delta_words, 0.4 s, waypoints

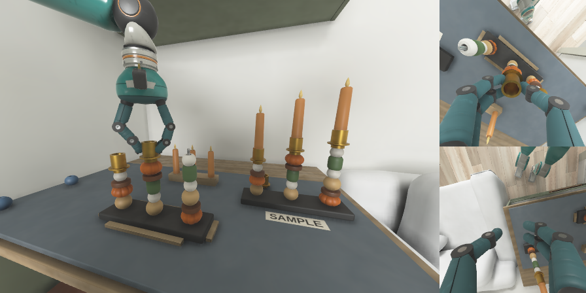R 254 -49 56, 1 100 0, -91 1 42, 34, tips 0 -26 146, 12 25 147, -12 25 147. L -150 58 304, 0 100 0, -94 0 -35, 19, tips 0 18 145, 12 -20 146, -12 -16 146. Base. Head 46 11. Camera 245, 0 19 98, 100 0 0

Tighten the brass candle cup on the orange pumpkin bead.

R right 0 close 1t500501500i500500500m500500500 L right 2 up 1 near 2 ccw 1 open 5t500503501i500497500m500496500 B500500500
